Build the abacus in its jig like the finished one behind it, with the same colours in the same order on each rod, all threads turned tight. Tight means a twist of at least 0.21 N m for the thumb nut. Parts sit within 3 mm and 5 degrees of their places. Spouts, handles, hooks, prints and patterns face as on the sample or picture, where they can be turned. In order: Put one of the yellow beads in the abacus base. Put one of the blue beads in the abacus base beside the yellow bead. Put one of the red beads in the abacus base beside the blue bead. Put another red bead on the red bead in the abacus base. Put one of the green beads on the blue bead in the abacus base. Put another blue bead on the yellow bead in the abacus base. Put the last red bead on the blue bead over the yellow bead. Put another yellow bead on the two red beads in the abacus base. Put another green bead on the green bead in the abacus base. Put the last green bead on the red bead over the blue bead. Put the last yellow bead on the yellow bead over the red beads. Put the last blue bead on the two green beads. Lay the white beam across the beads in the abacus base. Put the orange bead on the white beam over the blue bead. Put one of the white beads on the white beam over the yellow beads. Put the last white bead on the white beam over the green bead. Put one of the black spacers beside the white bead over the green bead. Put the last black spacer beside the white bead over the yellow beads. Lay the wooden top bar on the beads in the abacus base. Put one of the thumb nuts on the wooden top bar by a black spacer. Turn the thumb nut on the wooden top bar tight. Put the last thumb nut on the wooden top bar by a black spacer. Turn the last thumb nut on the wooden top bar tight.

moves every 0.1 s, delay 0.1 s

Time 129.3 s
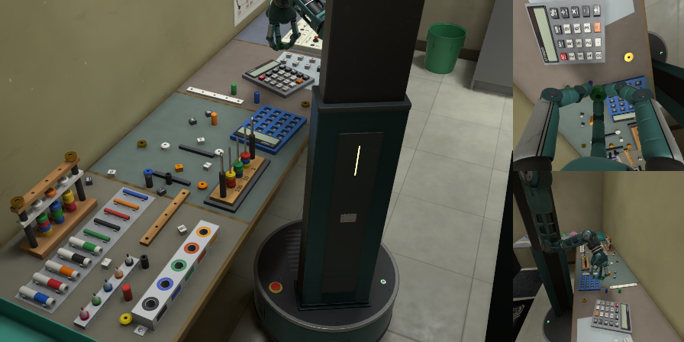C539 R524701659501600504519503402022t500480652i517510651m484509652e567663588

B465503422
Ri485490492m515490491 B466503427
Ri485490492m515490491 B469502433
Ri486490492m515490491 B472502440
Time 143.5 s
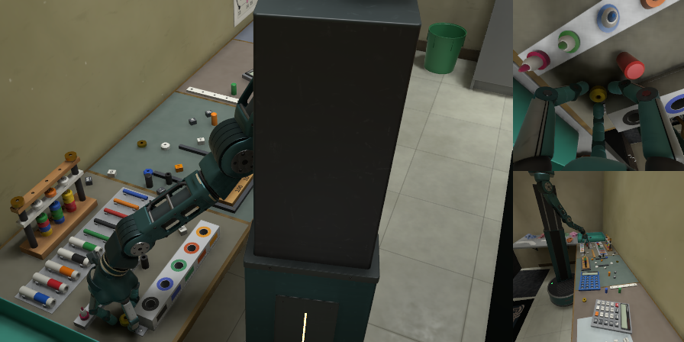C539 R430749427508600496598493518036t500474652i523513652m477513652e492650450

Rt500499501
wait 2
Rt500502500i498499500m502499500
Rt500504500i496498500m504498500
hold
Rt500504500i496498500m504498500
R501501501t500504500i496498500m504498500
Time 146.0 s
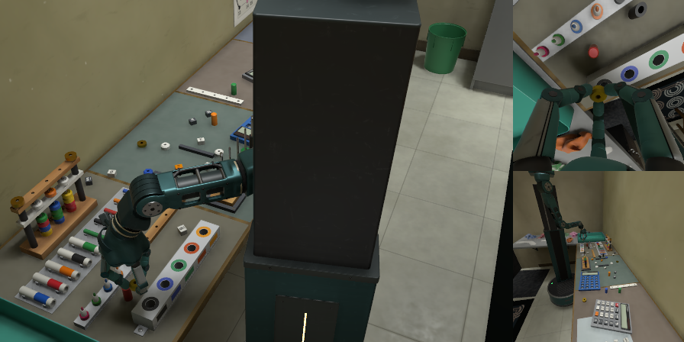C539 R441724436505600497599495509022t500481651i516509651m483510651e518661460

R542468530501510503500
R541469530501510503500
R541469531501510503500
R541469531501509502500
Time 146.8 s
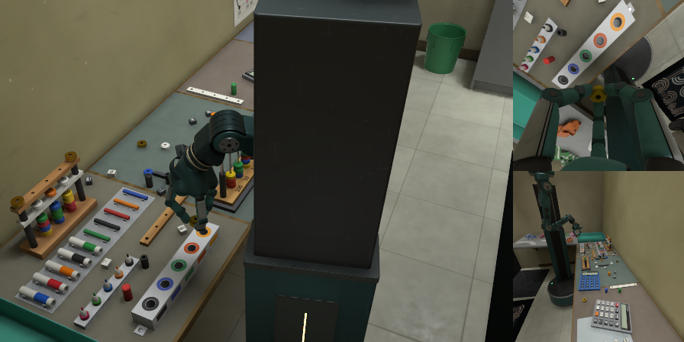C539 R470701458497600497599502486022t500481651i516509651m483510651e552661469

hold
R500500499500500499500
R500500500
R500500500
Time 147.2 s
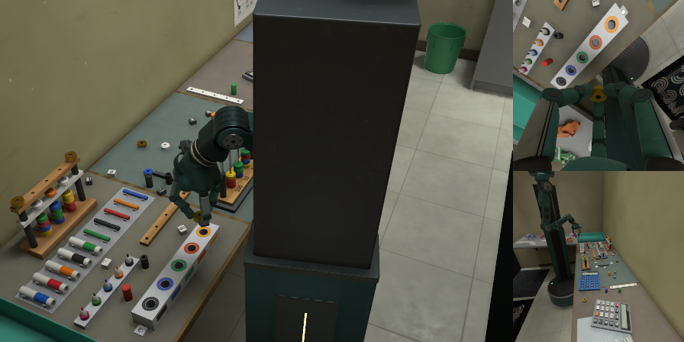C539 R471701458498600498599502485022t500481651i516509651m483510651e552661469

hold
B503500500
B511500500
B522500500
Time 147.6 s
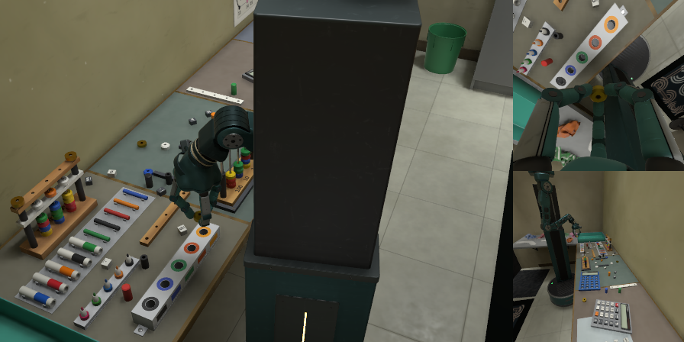C539 R471701459498600498599502485022t500481651i516509651m483510651e552661471

B534500501
B544500501
B553500502
B560500502
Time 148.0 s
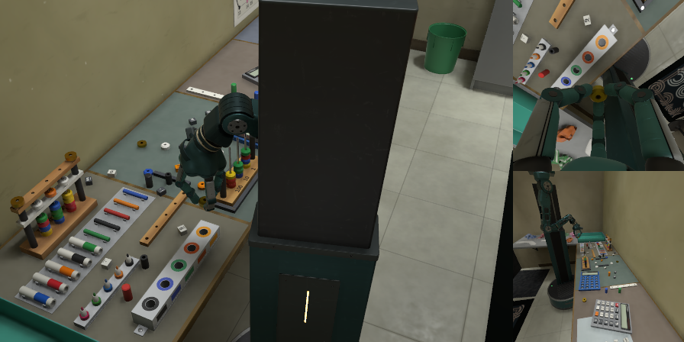C539 R473701476498600498599502485022t500481651i516509651m483510651e554661487

B566500502
B569500501
B571500501
B571500501
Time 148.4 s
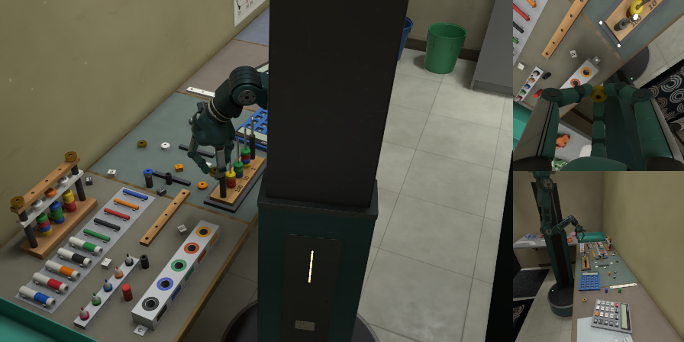C539 R477701503498600498599502486022t500481651i516509651m483510651e558661515

B569500502
Ri485491492m515492492 B564500502
B558500501
B550500501
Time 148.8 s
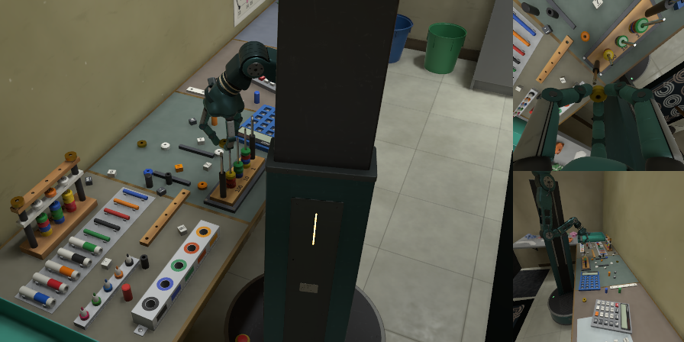C539 R481701530498600498599502486022t500481651i516509651m483510651e562661542

B541500501
B531500501
B520500500
B509500501
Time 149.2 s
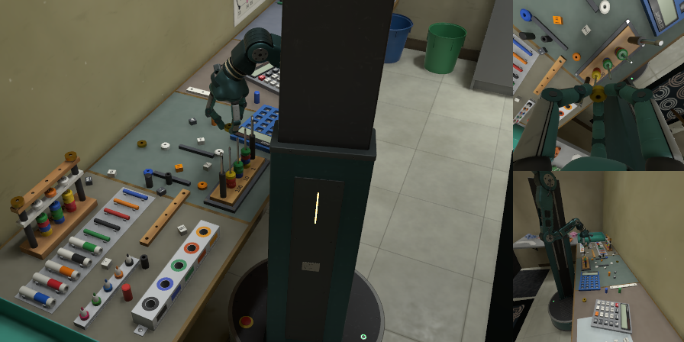C539 R483701544498600497599502486022t500481651i516509651m483510651e564661555

B503500506
Rt500512494m515493493 B504500515
B509500528
B514501540
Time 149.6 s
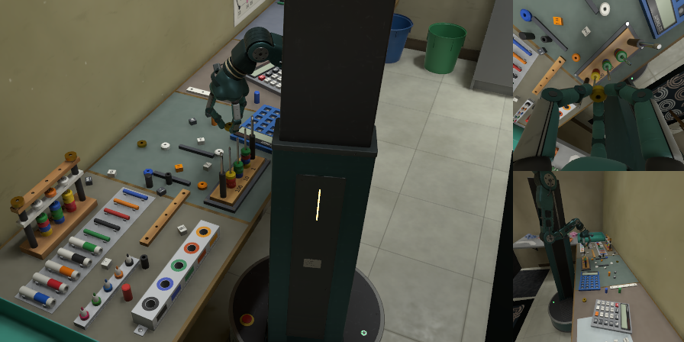C539 R483701542498600498600502490022t500481651i516509651m483510651e563661558

B518501552
B521501560
R499500500 B523502568
Rm515492492 B525502575
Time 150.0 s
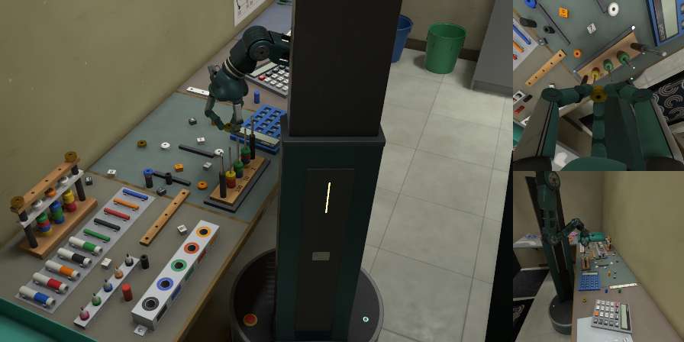C539 R482701541499600497600502507022t500481651i516509651m483510651e559661569

B527502579
R500500500 B528502580
B528502583
Rm515493492 B528502583
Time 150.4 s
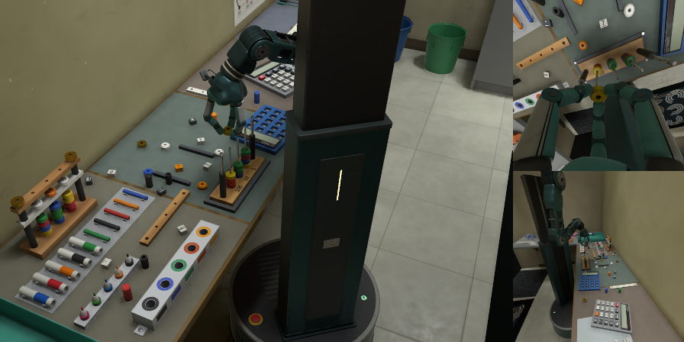C539 R482701538499600497596502530022t500481651i516509651m483510651e550661583

Rm515493492 B527502580
Rm515493492 B525502575
Rm515493492 B523502568
Rm515493492 B521502561
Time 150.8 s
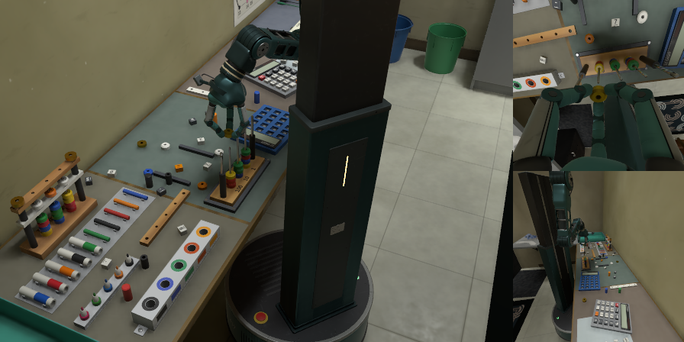C539 R482701535500600497587502550022t500481651i516509651m483510651e539661594

Rm515493492 B518501551
Rm515493492 B514501541
R500500500m515493492 B510501530
Rm515493492 B506501519
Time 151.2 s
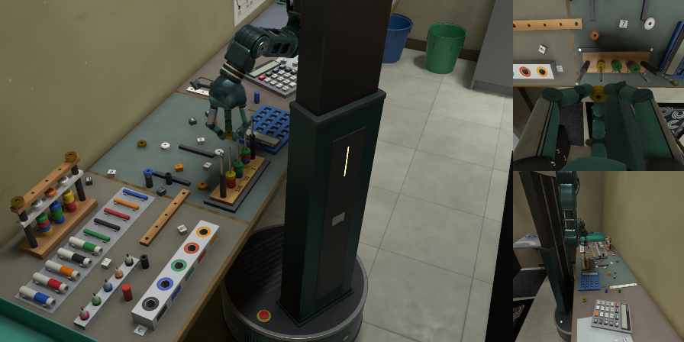C539 R483701534500600497580502560022t500481651i516509651m483510651e531661599

Rm515493492
Rm515493492
Rm515493492
Rm515493492
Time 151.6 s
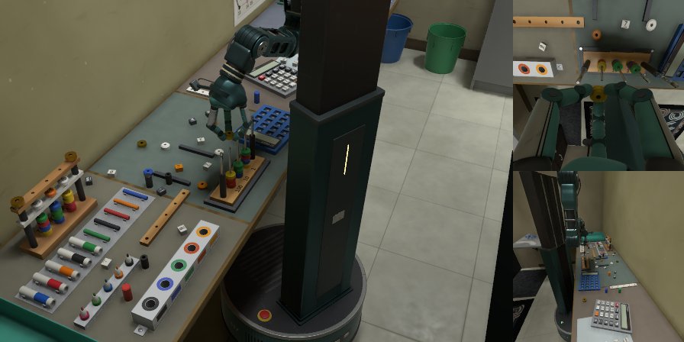C539 R483701533500600497579502561022t500481651i516509651m483510651e531661600

Ri485492492m515493492
Rm515493492
Rm515493492
R500500500m515493492
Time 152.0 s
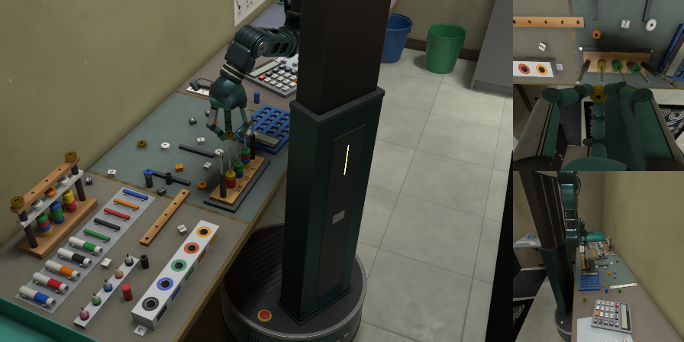C539 R483701533500600497579502561022t500481651i516509651m483510651e531661600

Rm515493492
Rm516493492
Rm516493492 B500500500
Rm516493492
Rm516493492
Rm516493492
Rm516494492
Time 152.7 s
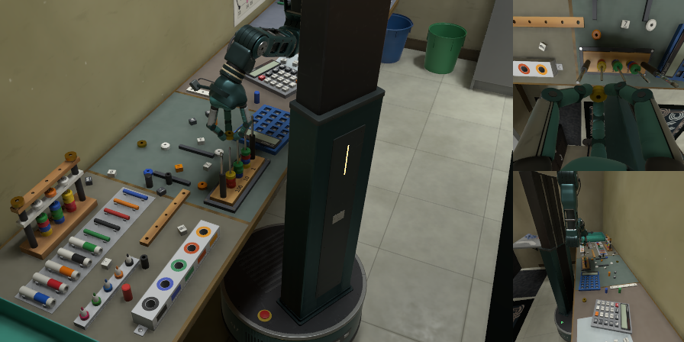C539 R483701533500600497579502561022t500481651i516509651m483510651e531661600

Rm516494492
Rm516494492
Rm516494492
R500505502500501500500m516494492
R499511504500502500500i485492492m516494492
R499516505500502500500i485492492m516494492
R499516504499501500500i485492492m516494492
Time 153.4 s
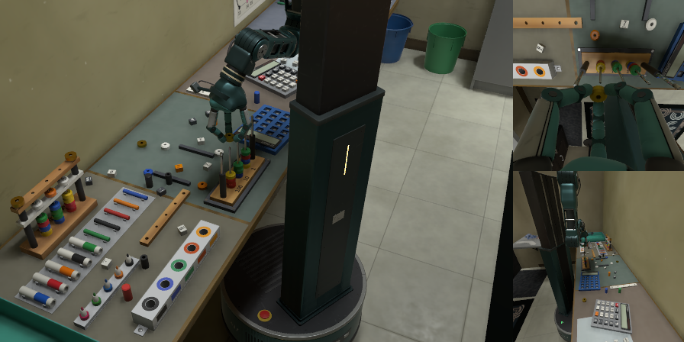C539 R483705535500600497580501560022t500481651i516509651m483510651e532660601

R499512503499501500500i485492492m516494492
Ri485492492m516494492
R500501500i485492492m516494492
Ri485492492m516494492
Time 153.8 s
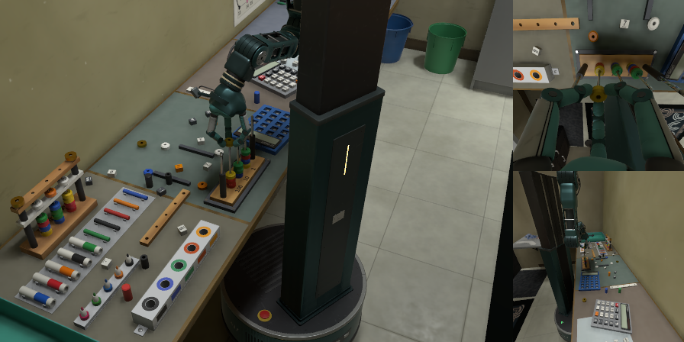C539 R482708535500600496581502559022t500481651i516509651m483510651e533660602

Ri485492492m516494492
Ri485492492m516494492
R500500500i485492492m516494492
Ri485492492m516494492
Ri485492492m516494492
R500504500i485492492m516494492
R500508500i485492492m516494492
R500511500t500512494i485492492m516494492
R500512500i485492492m516494492
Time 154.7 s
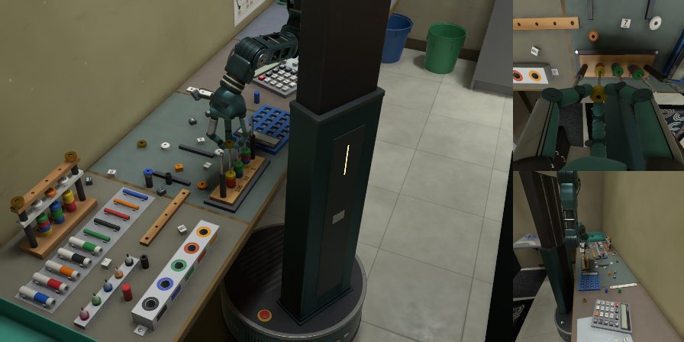C539 R482711535500600496581502559022t500481651i516509651m483510651e533660602

R500518500i485492492m516494492
R500526500i485492492m516494492
R499534500i485492492m516494492
R499537500i485493492m516494492
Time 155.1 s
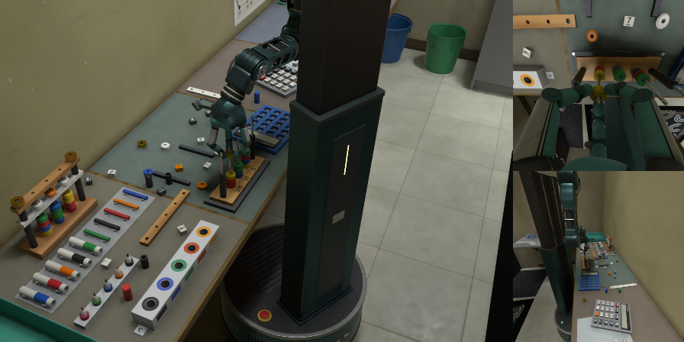C539 R482721535500600497581502559022t500481651i516509651m483510651e533660602

R500532500i485493492m516494492
R500524500i485493492m516494492
R500514500i485493492m516494492
Ri485493492m516494492
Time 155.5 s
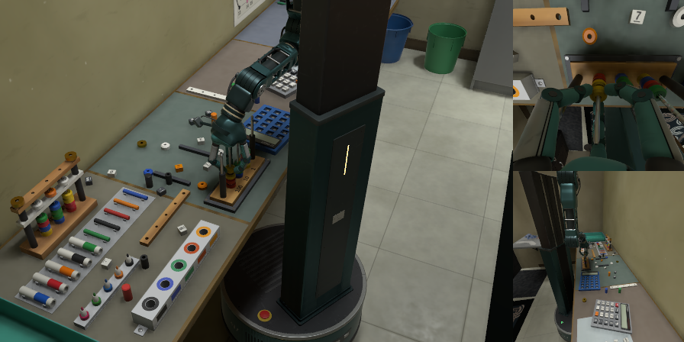C539 R482731535500600497581502559022t500481651i516509651m483510651e533660601

Ri485493492m516495492
Ri485493492m516495492
Rt500511495i486493493m515495493
Rt500505498i494497497m507498497
Rt500499500i501500500m500500501
Rt500499500m499500500
Rt500498500i501501500m499501500
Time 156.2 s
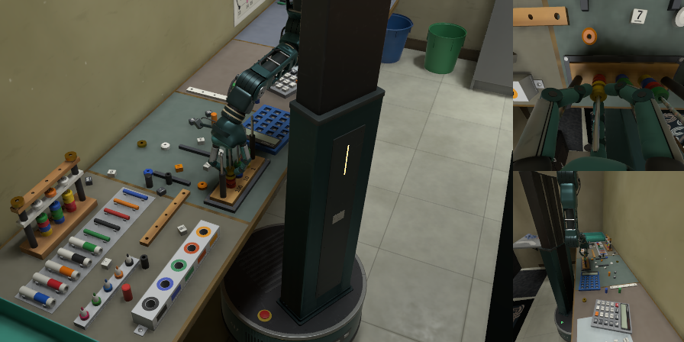C539 R482731535500600496581502559024t500480651i518510651m482510652e533660601

Rt500498500i502501500m498501499
Rt500497500i502501500m498501500
Ri502501500m498501500
Rt500498500i503502500m497502500
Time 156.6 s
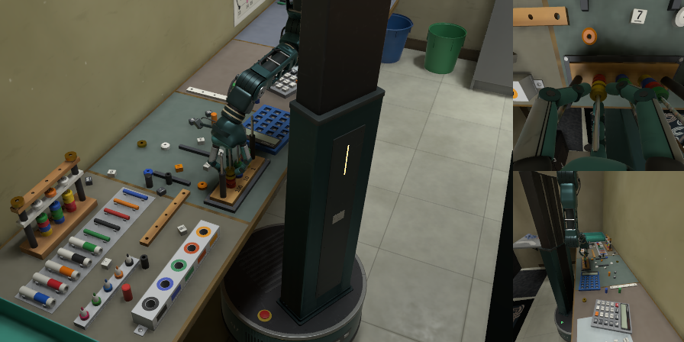C539 R482731535500600496581502559030t500476651i520511652m480511652e533660601

Rt500498501i503502501
Rt500498501m498501501
Rt500498501
Rm499501501
R500491500
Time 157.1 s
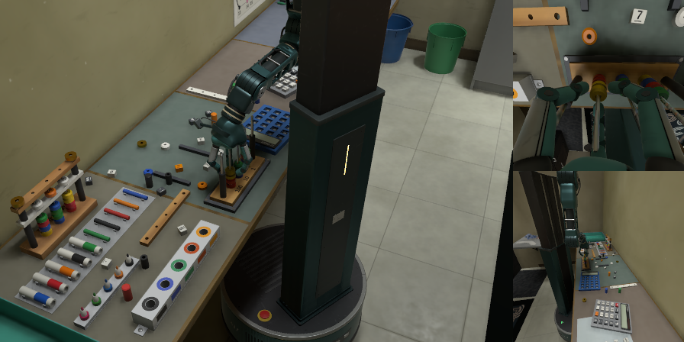C539 R482731535500600496581502559036t500474652i522513652m477513653e533660601

R500478500
R500462500
R499451501
R492449502501501500500
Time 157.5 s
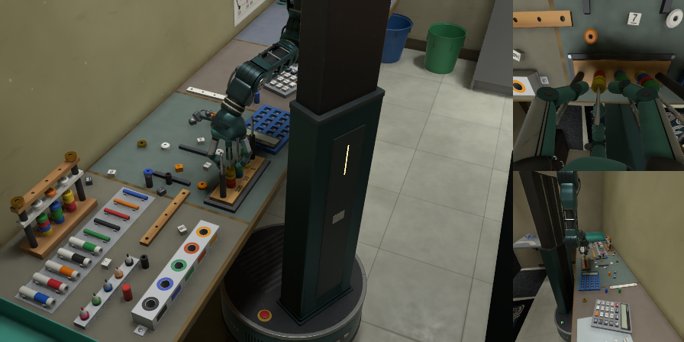C539 R482720535500600496581502559036t500474653i522513652m477513653e534660603

R483456505501504500500
R468477509501507499500
R456500514501510500500
R449516515501512500500
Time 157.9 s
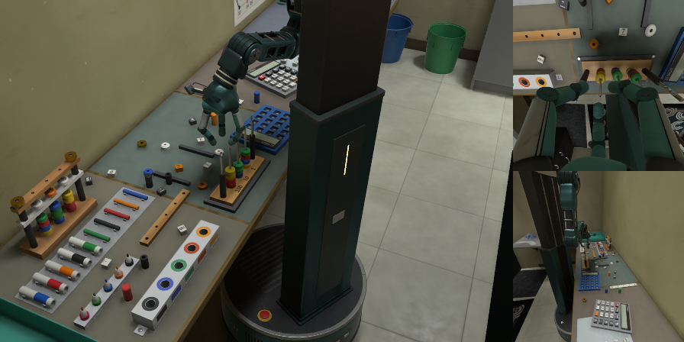C539 R473706538500600497585501553036t500474653i523513652m477513653e532661595

R448521515502513501500
R448523515502513502500
R449524515502512502500
R449524515502511502500
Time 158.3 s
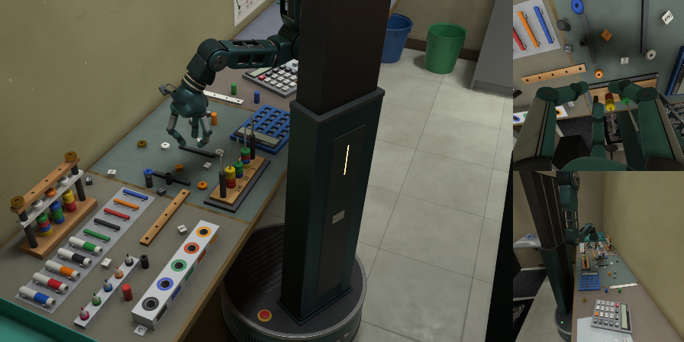C539 R452715544499600499593501537036t500474653i523513652m477513653e523663585

R449525515502510502500
R450527514502509502500
R452529514501507502500
R461529511501505502500
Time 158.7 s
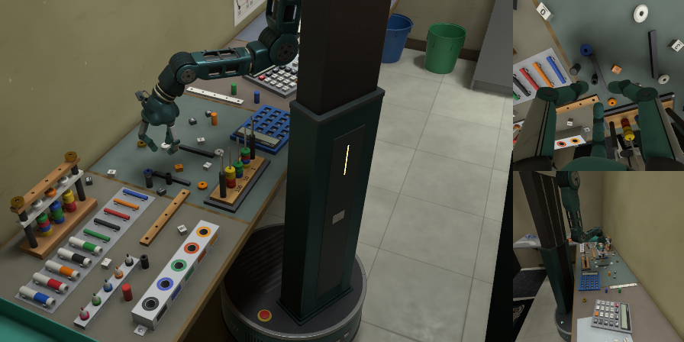C539 R431725550498600502597501524036t500474653i523513652m477513653e508662579

R473529508
R487521504
R496509501
hold
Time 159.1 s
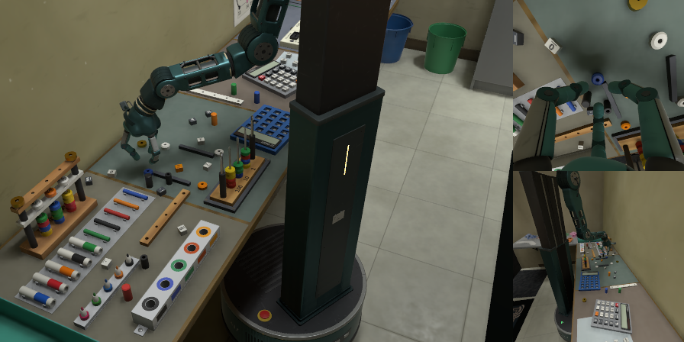C539 R421735553497600502598502521036t500474653i523513652m477513653e500660577

hold
hold
R500501500
hold
